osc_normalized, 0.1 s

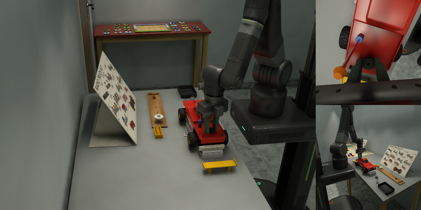R 335 128 105, 0 0 -100, -93 -37 0, 26. Base. Camera 673 1165 776, -11 -88 -47, -99 13 0

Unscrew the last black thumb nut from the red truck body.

[0.000, 0.000, 0.000, 0.000, 0.001, 0.331, 0.61, 0.000, 0.000, 0.000]
